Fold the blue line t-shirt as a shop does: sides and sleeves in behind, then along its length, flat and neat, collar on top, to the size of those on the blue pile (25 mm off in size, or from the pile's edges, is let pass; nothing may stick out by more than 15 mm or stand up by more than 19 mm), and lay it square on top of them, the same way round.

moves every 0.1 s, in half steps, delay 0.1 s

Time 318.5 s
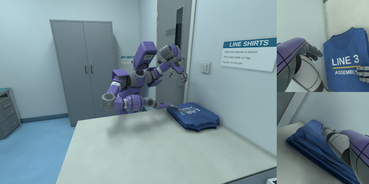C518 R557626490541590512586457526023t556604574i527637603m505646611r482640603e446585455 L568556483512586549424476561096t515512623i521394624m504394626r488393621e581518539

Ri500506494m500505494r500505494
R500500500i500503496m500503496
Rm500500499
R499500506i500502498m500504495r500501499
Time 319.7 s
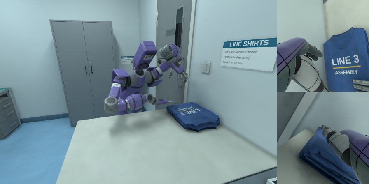C518 R557626506541591512587458526025t555604574i526641600m504647609r482645597e451594457 L568556483512586549424476561096t515512623i521394624m504394626r488393621e581518539

R499500515
hold
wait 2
Rm500499500
R500502500m500503496
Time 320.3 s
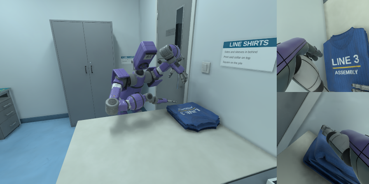C518 R557626508541590512587457526027t555604574i527641600m504650606r482645597e451595457 L568556483512586549425476561096t515512623i521394624m504394626r488393621e581518539

hold
R500502500
hold
hold
R500504502
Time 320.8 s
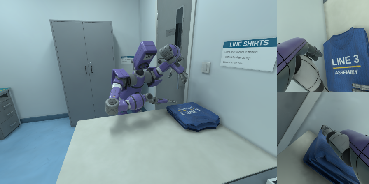C518 R557626507541590512587457526027t555604574i527641600m504650606r482645597e451596457 L568556483512586549425476561096t515512623i521394624m504394626r488393621e581518539

R503506503
R505510505500500502500
R507510504
R508512506499500502500
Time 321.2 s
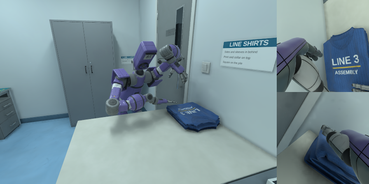C518 R557627508540591512587458526027t555604574i527641600m504650606r482645597e452597457 L568556483512586549424476561096t515512623i521394624m504394626r488393621e581518539

R506510507
R505510505
R505510503
R502514501
